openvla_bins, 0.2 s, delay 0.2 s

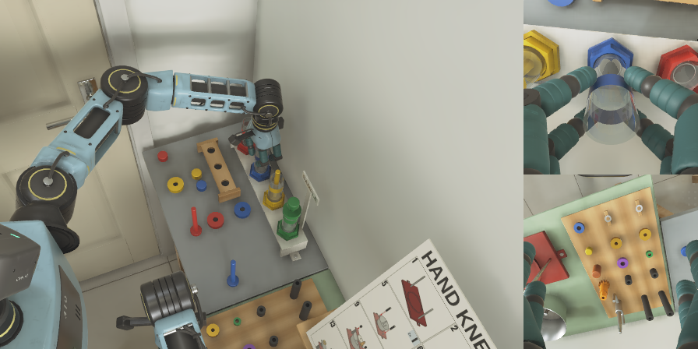R -150 297 1012, -5 52 85, -8 -85 51, 112, tips 19 -66 131, 19 66 131, -19 66 131, -19 -66 131. L 1 -51 1407, -5 51 86, -46 -77 44, 20, tips 19 18 130, 19 -18 131, -19 -17 130, -19 17 131. Base. Camera 1308, 5 -52 -85

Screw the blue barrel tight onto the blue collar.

128 128 128 128 128 128 255 128 128 128 128 128 128 128 128 128 128 128 128 128 127 128 130 98 77 45 128 128 128 128 128 128 128 128 128 128 128 128 128 128 128
